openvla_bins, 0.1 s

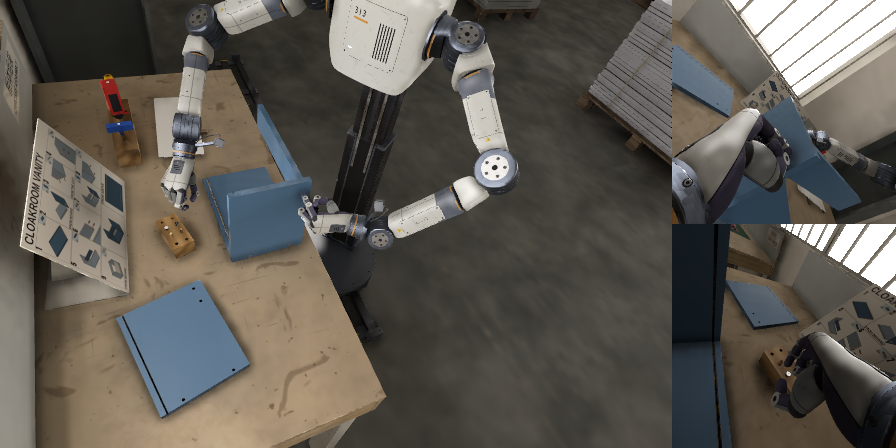R -421 -52 1182, 1 78 63, -23 61 -75, 11, tips 17 29 106, 17 65 108, 6 43 74, -10 40 66, -22 39 60. L -82 -72 1088, -65 -68 34, 74 -44 51, 0, tips 21 -44 80, 17 -48 124, 6 -44 75, -10 -40 66, -23 -39 60. Base. Camera 1888, 16 -63 -76

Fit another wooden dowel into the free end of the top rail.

123 139 124 134 117 131 28 128 128 128 128 128 128 128 128 128 128 128 128 128 128 128 128 128 128 128 128 128 0 128 128 128 128 128 128 128 128 128 128 128 128 128 128 128 128 128 128
